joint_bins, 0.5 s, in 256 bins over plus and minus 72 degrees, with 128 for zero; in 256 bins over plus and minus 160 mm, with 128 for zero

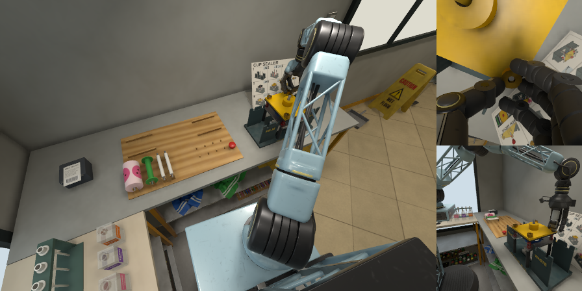R joints 40 53 4 62 -4 66 -63, 738 -526 222, -1 1 -100, 89 46 0, 16, tips 0 -18 174, 30 9 177, 0 22 178, -30 -5 171. Torso joints 546. Base. Head -19 53. Camera 10 179 889, 57 -20 -80, -33 -94 0

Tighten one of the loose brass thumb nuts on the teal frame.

126 128 124 129 131 128 146 2 128 127 129 128 128 128 128 128 128 128 128 128 128 128 128 128 128 128
